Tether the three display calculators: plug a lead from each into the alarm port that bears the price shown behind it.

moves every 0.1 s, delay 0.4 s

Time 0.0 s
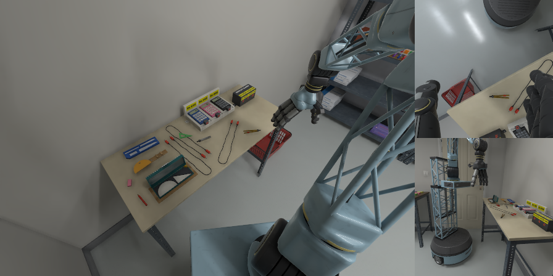C549 R601648405501600501401501489152t500408676i530590678m500590678r470590678e580513312

hold
B500500497
B500500490
B500500480
B500500469
R501500499 B500500460
R502500499 B500500451
B500500444
B500500437
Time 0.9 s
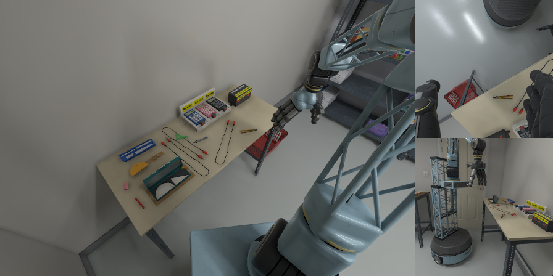C549 R601648405501600500401501489152t500408676i530590678m500590678r470590678e580513312

B500500431
B500500427
R501500500 B500500424
B500500423
B500500423
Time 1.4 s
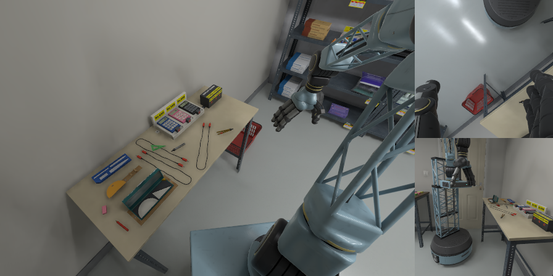C549 R601648405501600500401501489152t500408676i530590678m500590678r470590678e579513313

B500500424
B500500427
B500500431
B500500437
B500500443
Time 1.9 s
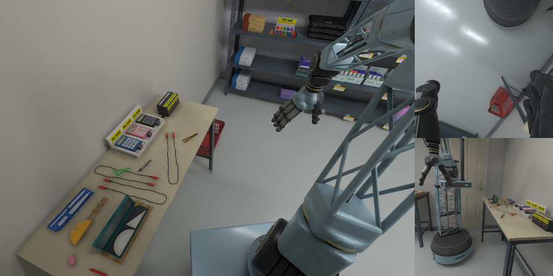C549 R602648405501600500401501489152t500408676i530590678m500590678r470590678e579514313

B500500451
R499499500 B500500459
B500500469
R498500500 B500500479
B500500489
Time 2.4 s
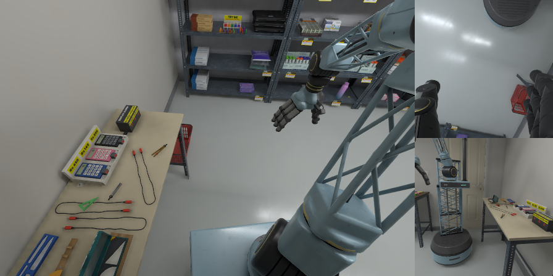C549 R602648405500600501401500489152t500408676i530590678m500590678r470590678e579514312

B502500499
R499500500 B506500510
R499500501 B512500521
B519501531
R499500501 B525501540
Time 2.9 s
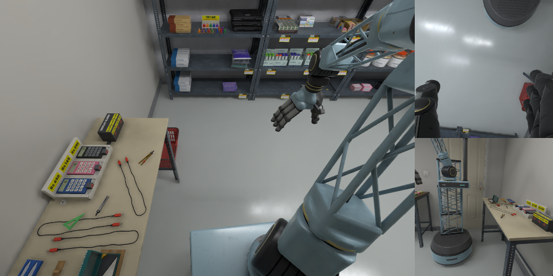C549 R601648405500600501401500489152t500408676i530590678m500590678r470590678e580513312

R498500501 B530501547
B535502554
B540502562
B543503567
R499500501 B545503572
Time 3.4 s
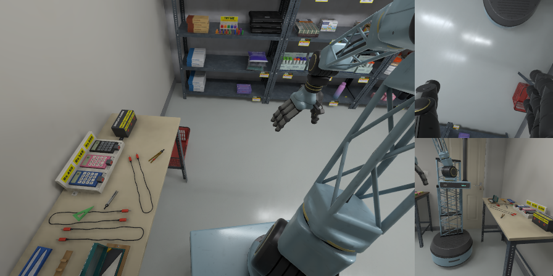C549 R601648405500600501401501489152t500408676i530590678m500590678r470590678e581513310

B547503575
R499500500 B549503576
B550504577
B549504577
B547503573
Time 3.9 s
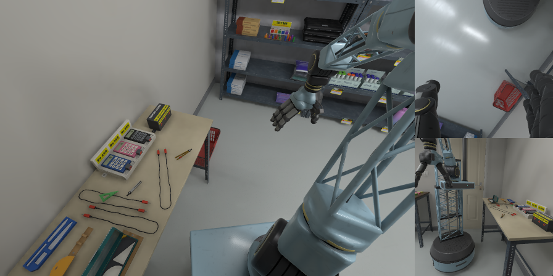C549 R600648406500600501401501489152t500408676i530590678m500590678r470590678e582513309

B545503569
B542503565
B538503560
B533502552
B528502543
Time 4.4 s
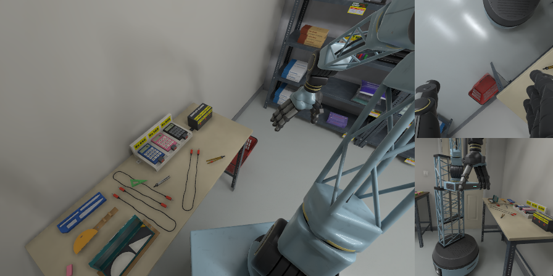C549 R600648405501600500401501489152t500408676i530590678m500590678r470590678e582513309

R502500499 B523501535
B517501526
B511501517
R502499498
hold
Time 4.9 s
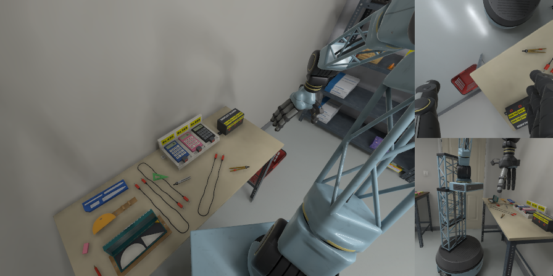C549 R600648405501600500401501489152t500408676i530590678m500590678r470590678e581513310

hold
hold
hold
Ri500502499r500502499 B500500500
Ri500511495r500511495
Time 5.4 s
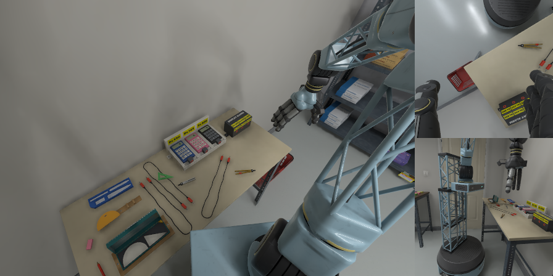C549 R601648405501600500401501489152t500408676i530590678m500590678r470590678e580514312

Ri500517491r500517491
Ri500523487r500523487
Ri500521487r500521487
Ri500518487r500518487
Ri500510492r500510492
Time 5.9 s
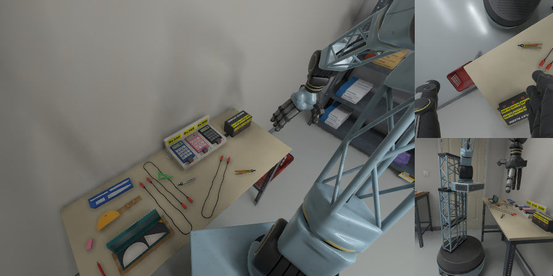C549 R601648405501600501401501489152t500408676i530597675m500590678r470597675e580513312

hold
hold
R491506499500497500500t500504500m500497500
R480514498500494500500t500507500m500493500
R467523497500489500500t500509500m500491500
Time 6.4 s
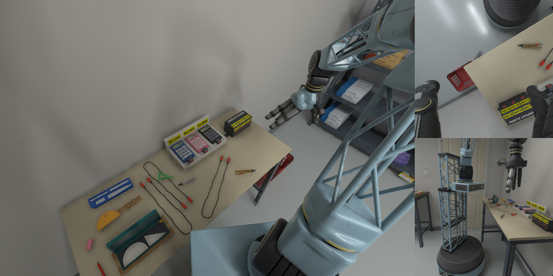C549 R601648405501600501401501489152t500407676i530624658m500590678r470624658e580513312

R458529496500484500500t500510500m500490500
R453533495500478500500t500510499m500490499
R451535494500475500500t500508499m500490499
R450535494500472501500t500507500m500490500
R450535495500471501500t500506500m500490500
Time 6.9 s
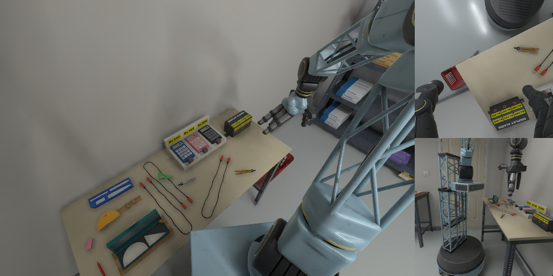C549 R591655404501600500403501477142t500416676i530625657m500581679r470625657e580514314

R450535495500471501500t500507500m500489500
R449536495500472501500t500508500m500489500
R449535495500474501500t500508500m500489500
R450534494500476500500t500508500m500489500
R452532494500480500500t500508500m500489500
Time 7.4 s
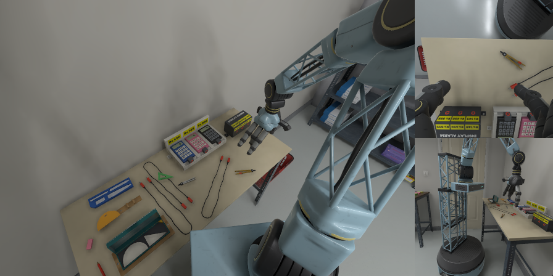C549 R565674402500600500425500434114t500427676i530625657m500565678r470625657e578518324

R454530495500485501500t500509499m500489500
R463524496501492501500t500509499m500488500
R474516497t500509500m500488500
R486507498500500500500t500509500m500488500
Rt500510500m500489500
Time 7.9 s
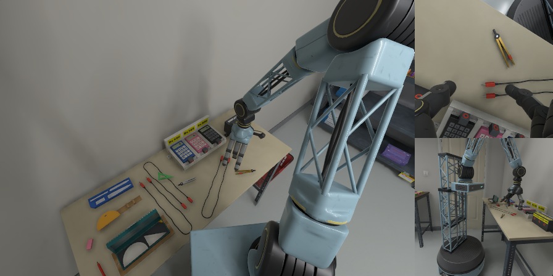C549 R538693399501600499460500408086t500438676i530625657m500548678r470625657e572527341

R501500500t500511500m500489500
Rt500512500m500489500
Rt500512500m500495500
Rt500512500m500495500
R500500500t500512500
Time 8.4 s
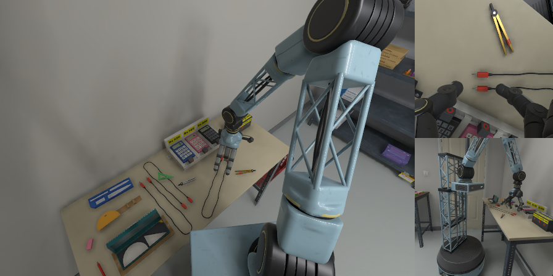C549 R529699398500600500464500407055t500452676i530625657m500530678r470625657e565532348

Rt500512500
Rt500502500m500496499
Rt500510497i500498502m500483494r500498502
R499503501t500502500i500500499m500501500r500500499
R496508502500499500500t500504501
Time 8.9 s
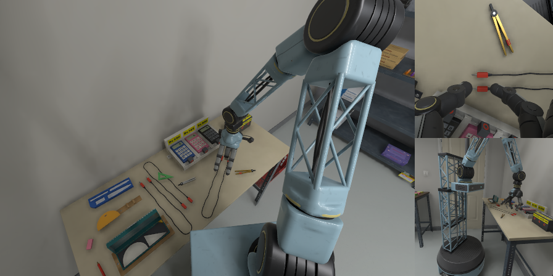C549 R529699398500600500464500407029t500469676i530625657m500521678r470625657e565532349

R494514503500498500500t500502501i500502498m500509503r500502498
R492519504500497500500i500505496r500505496
R494520504
R496520502i500503497r500503497
R499516501501499500500
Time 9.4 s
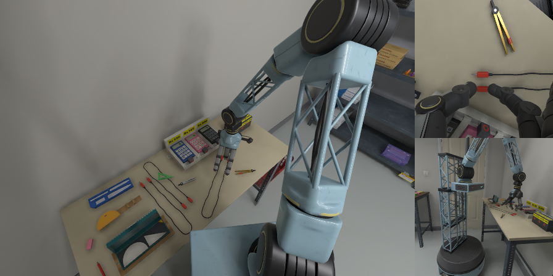C549 R528701398500600500465500406020t500476676i530621661m500519677r470621661e565533350

R499512500
R501507499
R505503498
R510501496
R516500495
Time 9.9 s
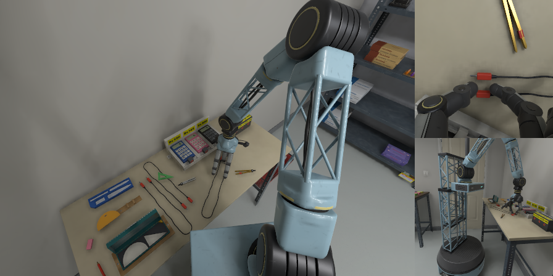C549 R525711400500600500468500405020t500477676i530625657m500520678r470625657e561539358

R520500494
R521499493
R519499493
R515500495
R509495497500501500500
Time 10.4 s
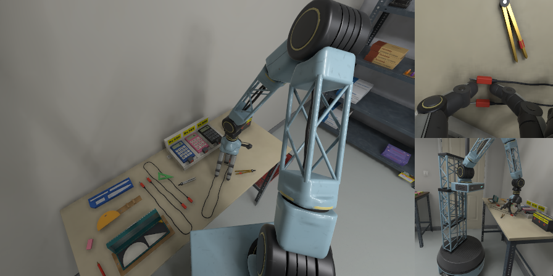C549 R531712398500600500468500405020t500477676i530625656m500520678r470625656e562540358

R503485498500502500500
R500480498500510500500
R500485499499524500500
R501492500499535500500
R502496500500539500500
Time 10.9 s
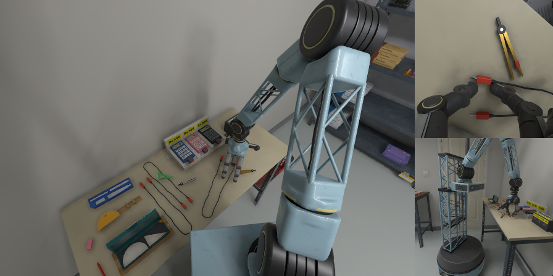C549 R538711395500600500467500406020t500477676i530625656m500520678r470625656e567538355

R502496498500539499500
R502496498499539499500
R502496499499539500500
R502496499500539500500
R502497498500538499500
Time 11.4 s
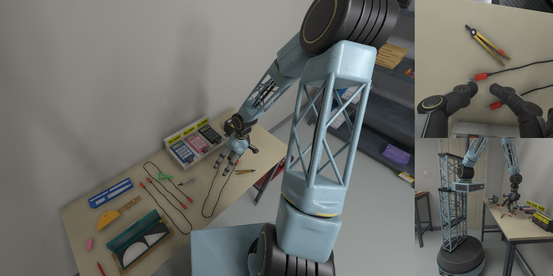C549 R539705395500600500424500435020t500477676i530625656m500520678r470625656e564532350

R502497499500538499500
R502496499500538499500
R503495498500538500500
R502496498500535500500
R503497498499529500500
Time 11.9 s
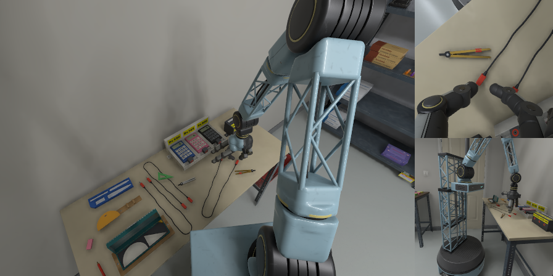C549 R540703394500600500400500502020t500477676i530625656m500520678r470625656e555529347

R502498498499519500500
R501498499500508500500
hold
hold
hold
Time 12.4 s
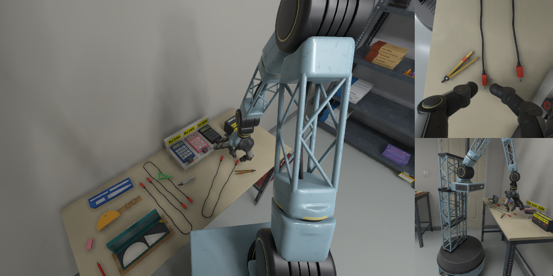C549 R541701393500600500420500560020t500477676i530625656m500520678r470625656e548527345

R499509501500494499500
R498519501500489499500
R498525501499487500500
R499524501500488500500
R500520500500492500500
R500514500
